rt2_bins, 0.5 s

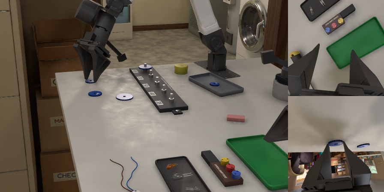R 492 -346 13, 54 34 -77, -54 84 0, 34. L 341 331 102, 39 -23 -89, -78 -60 -19, 75. Camera 867 911 467, -38 -85 -37, -92 40 1

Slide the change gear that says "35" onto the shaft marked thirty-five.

0 127 128 129 128 129 128 175 128 128 128 128 128 128 0
